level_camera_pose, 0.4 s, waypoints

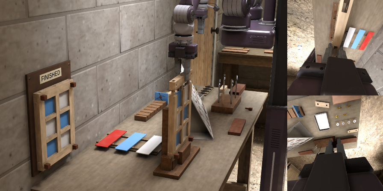R 322 339 2503, 1 100 0, 37 0 93, 15. L 144 379 1584, 1 100 1, -93 0 37, 22. Base. Camera 710, 0 27 96, 100 -1 0
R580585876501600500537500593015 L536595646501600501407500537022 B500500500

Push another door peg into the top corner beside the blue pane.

R581585876501600500537500593000 L536598646501600501407500537014
